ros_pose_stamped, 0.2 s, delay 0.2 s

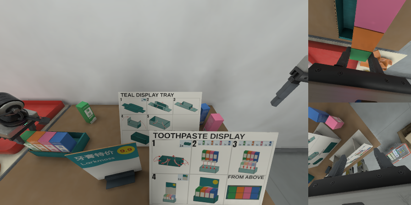R 331 -387 1167, 0 0 -100, -50 -86 0, 75. L 378 562 948, 2 41 -91, -100 5 0, 46. Base. Head 0 40. Camera 125 0 1355, 77 0 -64, 0 -100 0
right_pose: {position: {x: 0.3310, y: -0.3872, z: 1.1671}, orientation: {x: 0.965, y: -0.261, z: 0.000, w: 0.000}}
right_gripper: {position: 0.0751}
left_pose: {position: {x: 0.3780, y: 0.5625, z: 0.9480}, orientation: {x: -0.673, y: 0.710, z: 0.143, w: 0.151}}
left_gripper: {position: 0.0460}
base: {forward: 0.0000, left: 0.0000, turn_left: 0.000}
head: {pan: 0.000, tilt: 0.699}

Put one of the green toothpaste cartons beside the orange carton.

right_pose: {position: {x: 0.3309, y: -0.3874, z: 1.1671}, orientation: {x: 0.965, y: -0.261, z: 0.000, w: 0.000}}
left_pose: {position: {x: 0.3781, y: 0.5624, z: 0.9465}, orientation: {x: -0.673, y: 0.710, z: 0.143, w: 0.151}}
left_gripper: {position: 0.0560}
base: {forward: -0.0001, left: 0.0000, turn_left: 0.000}
